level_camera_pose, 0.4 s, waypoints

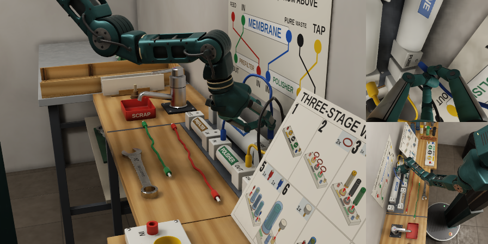R 192 418 1097, 76 64 16, 63 -77 9, 8, tips 0 18 128, 8 5 151, -8 5 151. Base. Camera 538, -1 34 94, 100 3 0
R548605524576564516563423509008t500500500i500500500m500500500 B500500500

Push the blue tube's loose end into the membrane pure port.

R548607524575564516563423509000i488492492m512493492
